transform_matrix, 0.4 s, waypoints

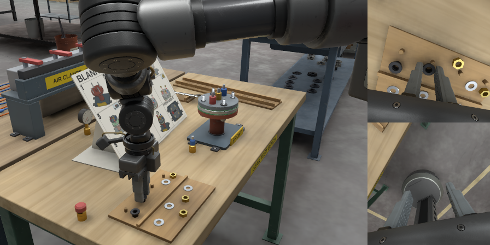R 426 -329 318, 0 0 -100, -27 -96 0, 57. L 415 484 31, 0 0 -100, 55 -83 0, 21. Base. Camera -201 807 541, 73 -53 -42, -59 -81 0
right matrix: 0.964 -0.267 0.002 0.426 -0.267 -0.964 0.000 -0.329 0.002 0.000 -1.000 0.318; gripper: 0.057
left matrix: 0.834 0.552 -0.001 0.415 0.552 -0.834 -0.002 0.484 -0.001 0.001 -1.000 0.031; gripper: 0.021
base: 0.000 0.000 0.000

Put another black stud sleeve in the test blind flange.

right matrix: 0.964 -0.267 0.000 0.426 -0.267 -0.964 -0.005 -0.329 0.002 0.005 -1.000 0.318
left matrix: 0.834 0.552 0.000 0.417 0.552 -0.834 0.000 0.479 0.000 0.000 -1.000 0.064; gripper: 0.016
base: 0.000 0.000 -0.001
